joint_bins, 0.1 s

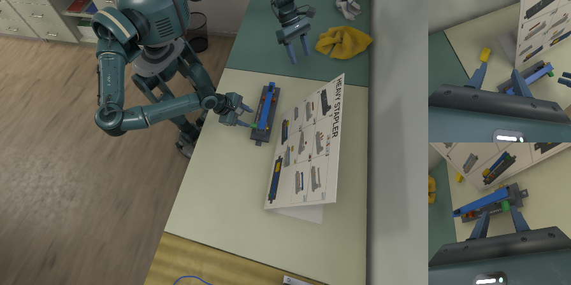R joints 74 50 -85 106 -112 47 48, 536 -120 103, 46 46 -76, 30 -89 -35, 47. L joints 73 41 -62 101 -121 77 34, 588 151 208, 58 -21 -79, -35 -94 0, 54. Torso joints 367. Base. Camera 802 -548 851, -36 32 -88, 80 60 -11

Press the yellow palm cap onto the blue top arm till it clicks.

132 129 123 142 109 143 144 186 126 123 127 110 131 117 112 124 128 128 128 128
